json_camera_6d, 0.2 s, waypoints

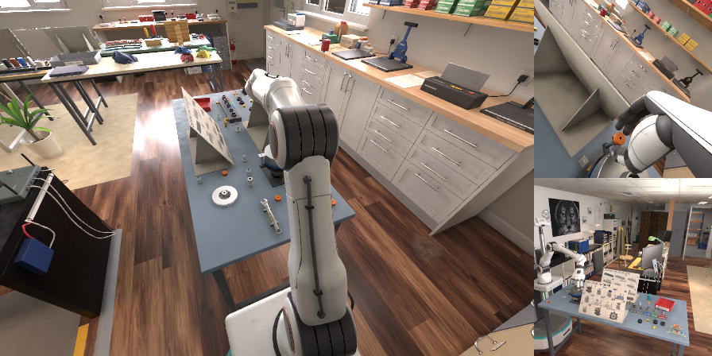R 65 -195 932, 1 70 71, 74 -48 47, 33, tips 21 39 176, 34 93 178, 9 93 178, -14 58 82, -31 58 74. Base. Head -22 45. Camera 689, 0 -71 -71
{"arm": {"position": [0.065, -0.195, 0.932], "rotation": [-0.675, -0.519, 0.525, 0.738, -0.484, 0.470], "gripper": 0.033, "thumb": [0.021, 0.039, 0.176], "index": [0.034, 0.093, 0.178], "middle": [0.009, 0.093, 0.178], "ring": [-0.014, 0.058, 0.082], "little": [-0.031, 0.058, 0.074]}, "base": [0.000, 0.000, 0.000], "head": [-0.384, 0.782]}

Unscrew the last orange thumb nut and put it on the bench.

{"arm": {"position": [0.066, -0.195, 0.932], "rotation": [-0.668, -0.522, 0.530, 0.744, -0.479, 0.466], "gripper": 0.033, "thumb": [0.021, 0.040, 0.176], "index": [0.034, 0.094, 0.178], "middle": [0.009, 0.094, 0.178], "ring": [-0.014, 0.057, 0.088], "little": [-0.030, 0.056, 0.079]}, "base": [0.000, 0.000, 0.000], "head": [-0.384, 0.782]}
